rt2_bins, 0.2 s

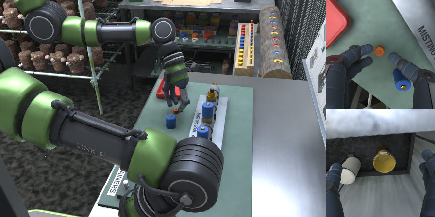R 624 -270 88, 0 0 -100, 100 0 0, 126, tips 0 -75 146, 12 74 147, -12 74 147. L 574 259 44, -3 3 -100, 69 -72 -4, 25, tips 0 22 145, 12 -21 147, -12 -20 146. Base. Camera 728 -549 617, -20 79 -58, 98 21 -4

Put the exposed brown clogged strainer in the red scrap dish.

0 128 128 128 128 128 128 0 128 128 128 128 128 128 128 128 128 135 129 159 128 128 128 204 128 128 128 128 128 128 128 128 128 128 128 128
